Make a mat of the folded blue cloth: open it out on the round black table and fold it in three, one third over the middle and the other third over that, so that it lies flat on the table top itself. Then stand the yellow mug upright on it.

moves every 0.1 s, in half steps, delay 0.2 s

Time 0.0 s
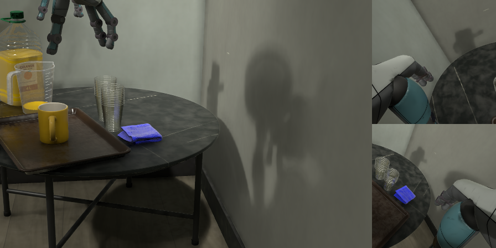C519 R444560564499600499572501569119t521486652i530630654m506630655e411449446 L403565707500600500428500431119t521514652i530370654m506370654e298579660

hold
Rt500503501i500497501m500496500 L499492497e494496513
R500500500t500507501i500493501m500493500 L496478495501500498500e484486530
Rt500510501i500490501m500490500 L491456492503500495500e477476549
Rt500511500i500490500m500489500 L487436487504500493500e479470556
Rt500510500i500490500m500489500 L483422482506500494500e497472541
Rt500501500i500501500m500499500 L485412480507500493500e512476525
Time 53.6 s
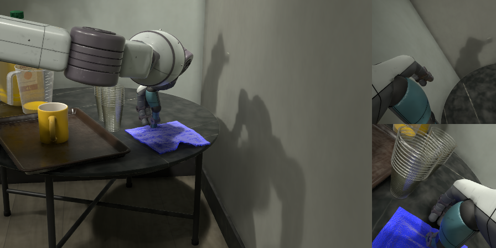C519 R479640658503600496448505585024t521536653i530579654m506581654e457560539 L397531699510599510429514431119t521514652i530370654m506370654e301554726

Rt500501500i500501501m500498500
R501506496t500505500i500497501m500495500
R502506494i500496500
R503506492t500505500i500495500m500495500
R504506493t500504500i500493499m500495500
R504506493t500504500i500494500m500495500
R503504492t500504500i500494500m500495500
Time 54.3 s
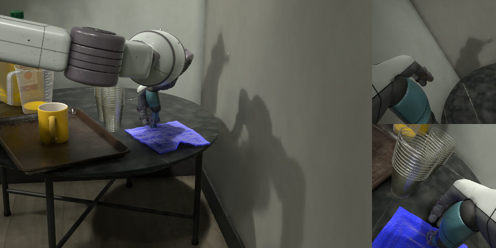C519 R480640658503600496448505585016t521540653i530576655m506576654e457560538 L397531699510599510429514431119t521514652i530370654m506370654e301554726

R503504492t500504500i500495500m500495500
R503504495t500504500i500494500m500495500
R503504495t500504500i500494500m500495500
Rt500504500i500493499m500495500
R501504496t500504500i500493499m500495500
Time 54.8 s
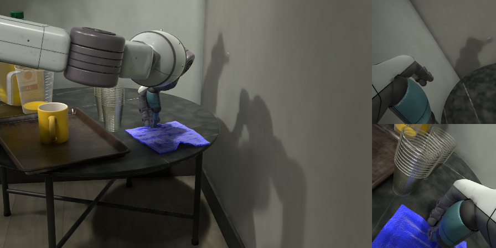C519 R481640657503600496448505585002t521546653i530568655m506568655e457560537 L397531699510599510429514431119t521514652i530370654m506370654e301554726

Rt500504500m500495500
Rt500505500
R501502498t500506500
R504494493497498501500t500504499i500497499
R507484486t501515495i499489496m501494497
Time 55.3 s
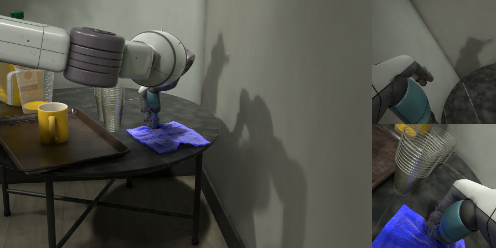C519 R481640656503600496448505585000t521550654i530563655m506562655e457560537 L397531699510599510429514431119t521514652i530370654m506370654e301554726

R515472474500500500500t503525490i498482493m501491495
R523468462504500501500t504530487i498478491m501491495
R528476454508500506500t505529487
R528490451515500510500m501492495e496506452
R530504452518500512500
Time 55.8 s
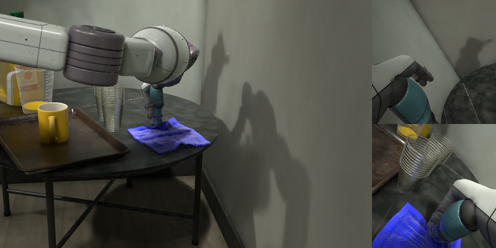C519 R484634651503600496447505585000t519552654i527563655m506559654e457558532 L397531699510599510429514431119t521514652i530370654m506370654e301555726

R525510459518500512500
R517512471515500510500
R512508482510500507500t501500500i500503500m499505501
R504504493
Rt501500500
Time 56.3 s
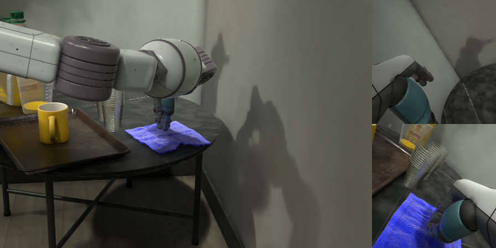C519 R491635640493599511447487584000t520552653i530562655m507559654e456563521 L397531699510599510429514431119t521514652i530370654m506370654e301555726

Rt501503499i500498499m500501500
R500498500i500496499
Rt501501499i500498499
L500500500
hold
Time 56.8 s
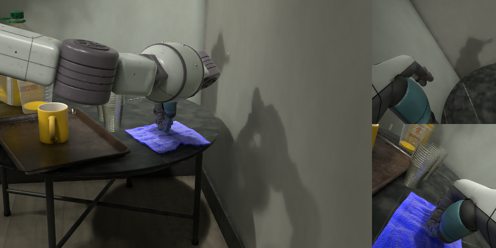C519 R491635639492599513448485584000t520552653i530565655m506564655e455564520 L397531699510599510429514431119t521514652i530370654m506370654e301555726

Rt501503499i500497499
hold
R497500505t501499500i500502500m500504500
R494500513497500498500t501489501i500511501m500512501
R487500523495500497500t501484500i500517500m500517500
R483500529493500496500t500483500i500516500
R480502530492502494500t500490500i500509500m500509500e506488523
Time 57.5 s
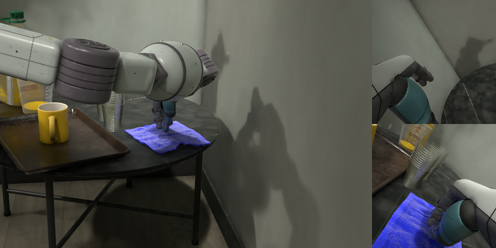C519 R490635641493599511447487584005t521546653i530571655m506571655e455564521 L397531699510599510429514431119t521514652i530370654m506370654e301555726

R482502531492500494500e505484525
R482498531492500494500
R482500531492500494500
R482500531493500496500
R480500533493500496500
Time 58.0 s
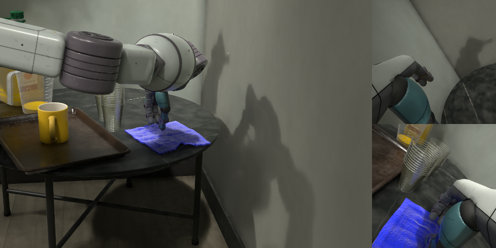C519 R485635649498600504447496585031t521533653i530584655m506583655e457561528 L397531699510599510429514431119t521514652i530370654m506370654e301554726

R484504528493500496500
R486510524493500496500
R490518515e500500517
R496524507e501502510
R499520502
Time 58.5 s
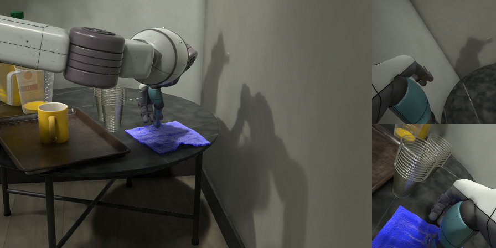C519 R481637656502600497447503585031t521533653i530584655m506583655e457560536 L397531699510599510429514431119t521514652i530370654m506370654e301554726

R500514500
hold
hold
hold
R502506497t500505500i499496500m500496500
R503504495t500506500i500494500m500494500
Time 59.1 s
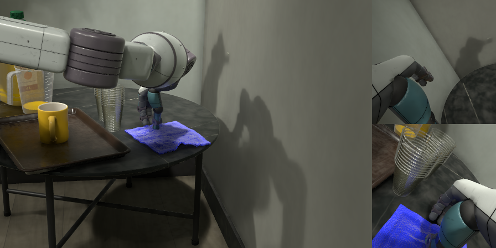C519 R481640657502600498447503585031t521532653i530583655m506583655e457561537 L397531699510599510429514431119t521514652i530370654m506370654e301555726

R504504493t500506500i500493500m500494500
R503504495t500505500i500493500m500494500
R503504495t500505500i500493500m500494500
R503504492t500505500i500492500m500494500
R503504492t500505499i500492499m500494499
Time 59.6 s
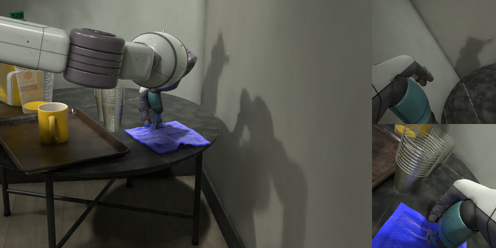C519 R481640656502600498447503585017t521539653i530576655m506575655e457561536 L397531699510599510429514431119t521514652i530370654m506370654e301555726

R503504495t500505500i500492499m500494500
R503504495t501505500i500492499m500494500
R503502495m500495500
R503504495t500506500i500494499m500493499
R503504495t500507499
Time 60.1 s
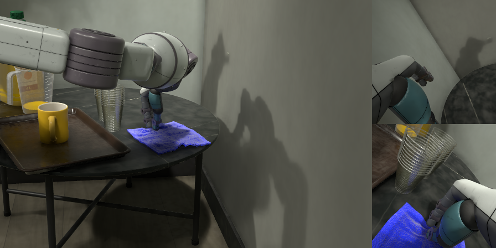C519 R482640654502600498447503585001t521545654i530566655m506567655e457561535 L397531699510599510429514431119t521514652i530370654m506370654e301555726

Rt500504499i500496499m500498499
Rt501514495i499490496m500495497
Rt502524491i498483493m501492496
Rt503532487i498479491m501489495
R502494494498500499500
R506484487
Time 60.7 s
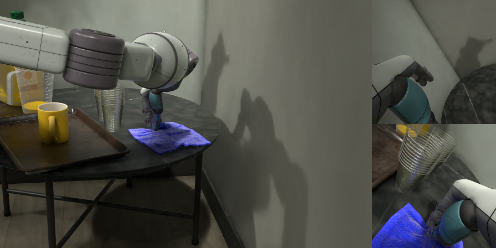C519 R482640654502600498447503585000t521547654i530564655m506562654e457561535 L397531699510599510429514431119t521514652i530370654m506370654e301555726

R515476478
R521468468
R525474459505500503500e501490467
R527486453512500508500e497500457
R527500456517500511500
